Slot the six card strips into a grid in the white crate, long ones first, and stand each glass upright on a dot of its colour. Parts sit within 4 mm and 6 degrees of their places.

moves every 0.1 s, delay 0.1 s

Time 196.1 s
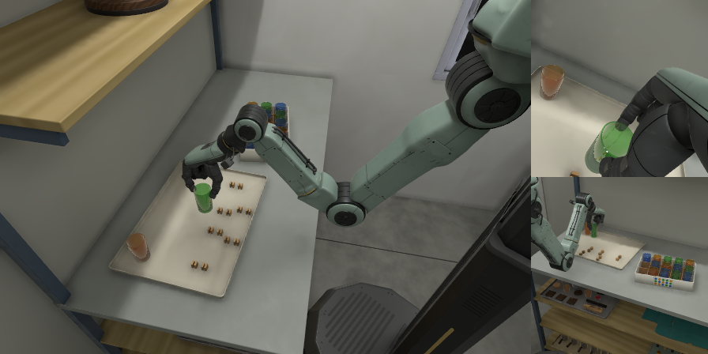C544 R460663406492599488407498538025t519525648i520585650m508554576r487551568e556664391

R525500549500506500500
R525500549500506500500
R524500549501506499500
R524500549501506499500
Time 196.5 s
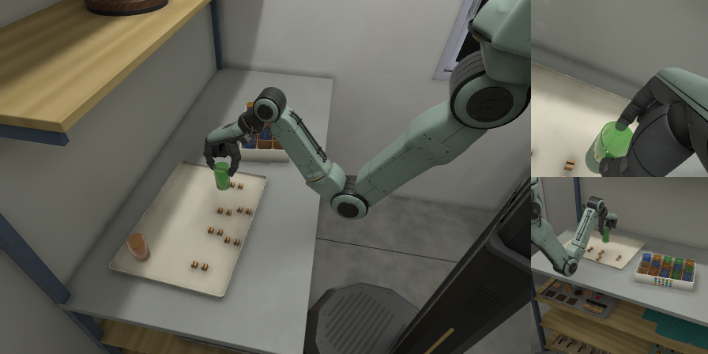C544 R471662428491599488411498546025t519525648i520585650m508554576r487551567e562666399

R525500549501506500500
R525500548500506500500
R524500548500506499500
R524500549501506499500
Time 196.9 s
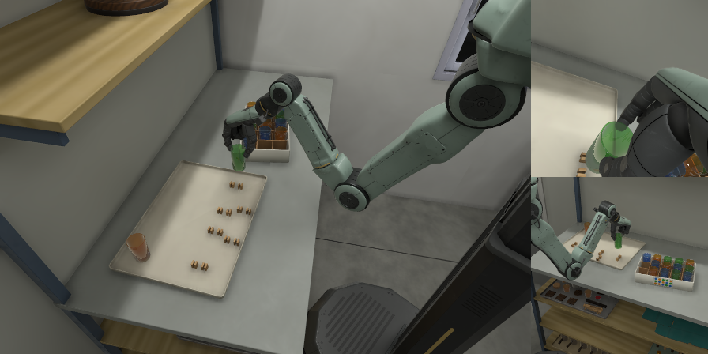C544 R482662450490599489416498554025t519525648i520585650m508554576r487551567e567666407

R524500548501506500500
R524499548501506500500
R525499549500506500500t502512498i501488497r500501500
R525500548500506500500
